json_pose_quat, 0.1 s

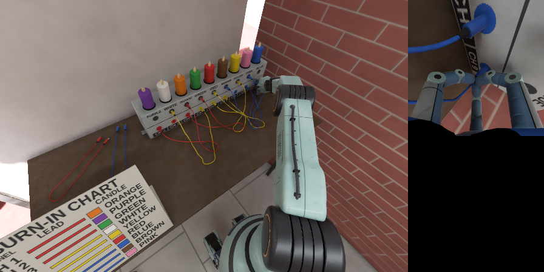R 657 -548 50, 73 -33 -60, 39 -52 76, 4, tips 0 -11 132, 7 4 130, -9 6 131. Base. Head -28 54. Camera 38 176 710, 52 -28 -81, -47 -88 0
{"arm": {"position": [0.657, -0.548, 0.050], "rotation": [0.335, 0.818, 0.358, 0.299], "gripper": 0.004, "thumb": [0.000, -0.011, 0.132], "index": [0.007, 0.004, 0.130], "middle": [-0.009, 0.006, 0.131]}, "base": [0.000, 0.000, 0.000], "head": [-0.487, 0.940]}

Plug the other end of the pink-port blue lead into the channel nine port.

{"arm": {"position": [0.645, -0.547, 0.055], "gripper": 0.026, "thumb": [0.000, -0.021, 0.133], "index": [0.017, 0.010, 0.133], "middle": [-0.018, 0.010, 0.132]}}
